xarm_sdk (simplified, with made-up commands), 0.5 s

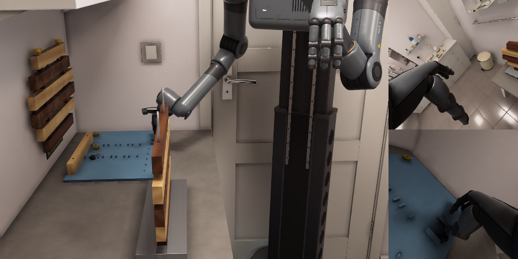R 127 -524 38, -10 -10 -99, -65 -74 14, 17, tips 17 24 123, 26 69 124, 6 44 75, -13 40 66. L 509 216 464, 0 0 -100, -94 -33 0, 96, tips 17 13 122, 29 -106 123, 6 -107 125, -18 -107 121. Camera 1424 490 627, -79 -51 -33, -54 84 -2
right.set_servo_cartesian([127.2, -524.4, 37.8, 171.9, 0.4, -41.3])
right.set_gripper_position(147)
right.move_thumb(16.7, 23.7, 123.4)
right.move_index(25.6, 69.5, 124.5)
right.move_middle(5.6, 44.2, 74.9)
right.move_ring(-13.1, 40.2, 66.5)
left.set_servo_cartesian([508.7, 216.0, 464.2, -180.0, 0.2, -70.7])
left.set_gripper_position(850)
left.move_thumb(16.9, 12.7, 122.0)
left.move_index(29.1, -106.0, 123.5)
left.move_middle(5.6, -106.9, 124.6)
left.move_ring(-18.0, -107.0, 121.0)

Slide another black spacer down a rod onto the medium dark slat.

right.set_servo_cartesian([132.4, -517.2, 53.1, 170.6, 5.7, -33.2])
right.move_thumb(16.7, 23.2, 123.5)
right.move_index(25.3, 69.6, 124.5)
right.move_middle(5.6, 44.3, 74.9)
right.move_ring(-13.3, 40.1, 65.8)
left.set_servo_cartesian([508.9, 216.4, 464.0, -180.0, 0.2, -70.7])
